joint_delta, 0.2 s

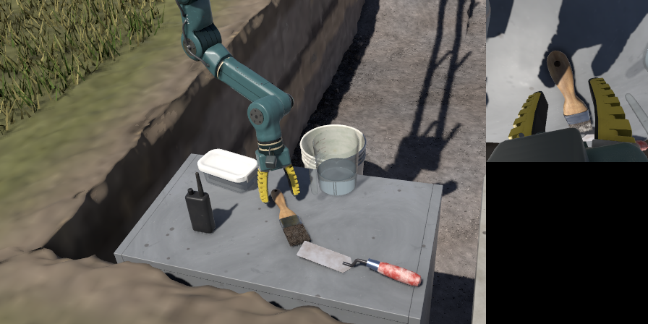R joints 21 -25 12 85 -9 -60 -143, 202 -178 28, 15 -21 -97, 82 58 0, 62. Torso joints 612. Base. Camera 640 -1212 938, -37 73 -57, 92 37 -13

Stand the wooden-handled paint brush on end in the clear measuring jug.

R505524484460498532501499
